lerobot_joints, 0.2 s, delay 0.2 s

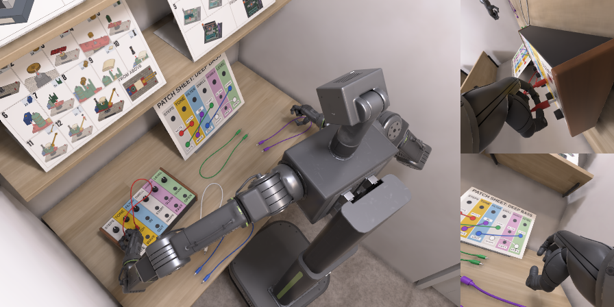R joints -31 41 -5 116 9 -1 44, 408 -238 927, 52 43 -74, 82 -1 58, 13, tips 14 22 90, 14 57 92, 5 36 62, -9 34 55, -18 32 50. L joints 23 79 -102 62 65 73 -54, 343 582 894, 90 30 -32, -33 94 -6, 2, tips 15 -28 90, 18 -47 91, 6 -38 53, -9 -36 47, -18 -36 43. Torso joints 842. Base. Camera -176 562 2187, 39 -32 -86, -56 -83 6
{"right_j1.pos": -31.3, "right_j2.pos": 40.8, "right_j3.pos": -4.9, "right_j4.pos": 116.0, "right_j5.pos": 9.0, "right_j6.pos": -0.9, "right_j7.pos": 44.0, "right_grip.pos": 16, "right_thumb_x.pos": 13.7, "right_thumb_y.pos": 21.6, "right_thumb_z.pos": 90.0, "right_index_x.pos": 14.4, "right_index_y.pos": 57.2, "right_index_z.pos": 91.9, "right_middle_x.pos": 5.3, "right_middle_y.pos": 36.4, "right_middle_z.pos": 62.5, "right_ring_x.pos": -8.8, "right_ring_y.pos": 34.0, "right_ring_z.pos": 55.3, "right_little_x.pos": -18.0, "right_little_y.pos": 32.3, "right_little_z.pos": 49.6, "left_j1.pos": 22.9, "left_j2.pos": 79.3, "left_j3.pos": -101.5, "left_j4.pos": 61.7, "left_j5.pos": 64.8, "left_j6.pos": 73.0, "left_j7.pos": -54.1, "left_grip.pos": 2, "left_thumb_x.pos": 15.5, "left_thumb_y.pos": -27.8, "left_thumb_z.pos": 89.9, "left_index_x.pos": 18.4, "left_index_y.pos": -46.5, "left_index_z.pos": 90.9, "left_middle_x.pos": 5.6, "left_middle_y.pos": -37.7, "left_middle_z.pos": 52.9, "left_ring_x.pos": -8.6, "left_ring_y.pos": -36.5, "left_ring_z.pos": 47.1, "left_little_x.pos": -18.2, "left_little_y.pos": -35.7, "left_little_z.pos": 42.9, "t1.pos": 841.6, "forward.pos": 0.0, "left.pos": 0.0, "turn_left.pos": 0.0}

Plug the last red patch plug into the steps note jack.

{"right_j1.pos": -31.3, "right_j2.pos": 40.8, "right_j3.pos": -4.9, "right_j4.pos": 116.0, "right_j5.pos": 9.0, "right_j6.pos": -1.0, "right_j7.pos": 44.0, "right_grip.pos": 16, "right_thumb_x.pos": 13.7, "right_thumb_y.pos": 21.6, "right_thumb_z.pos": 90.0, "right_index_x.pos": 14.6, "right_index_y.pos": 56.9, "right_index_z.pos": 91.5, "right_middle_x.pos": 5.4, "right_middle_y.pos": 36.4, "right_middle_z.pos": 62.1, "right_ring_x.pos": -8.8, "right_ring_y.pos": 34.1, "right_ring_z.pos": 55.3, "right_little_x.pos": -17.7, "right_little_y.pos": 32.3, "right_little_z.pos": 49.7, "left_j1.pos": 22.5, "left_j2.pos": 77.8, "left_j3.pos": -101.5, "left_j4.pos": 59.9, "left_j5.pos": 65.1, "left_j6.pos": 73.4, "left_j7.pos": -53.8, "left_grip.pos": 1, "left_thumb_x.pos": 17.7, "left_thumb_y.pos": -36.9, "left_thumb_z.pos": 85.9, "left_index_x.pos": 17.6, "left_index_y.pos": -38.9, "left_index_z.pos": 86.2, "left_middle_x.pos": 5.7, "left_middle_y.pos": -37.7, "left_middle_z.pos": 52.9, "left_ring_x.pos": -9.0, "left_ring_y.pos": -36.0, "left_ring_z.pos": 46.4, "left_little_x.pos": -17.8, "left_little_y.pos": -35.7, "left_little_z.pos": 42.9, "t1.pos": 841.6, "forward.pos": 0.1, "left.pos": 0.0, "turn_left.pos": 0.0}
